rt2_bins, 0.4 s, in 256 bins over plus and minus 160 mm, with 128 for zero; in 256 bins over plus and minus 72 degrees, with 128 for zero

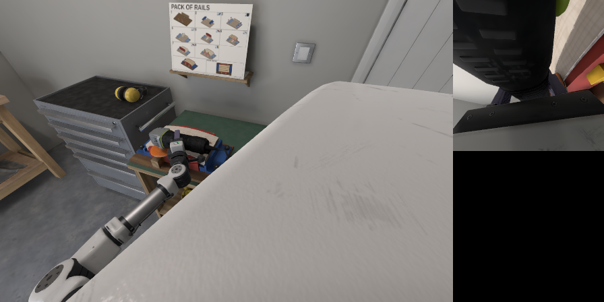R 764 -421 183, 77 -64 -5, -6 0 -100, 61. Base. Head -52 42. Camera 223 -66 666, 46 -58 -67, -79 -62 0

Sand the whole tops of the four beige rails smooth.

0 113 123 127 129 125 128 137 128 128 128 128 128
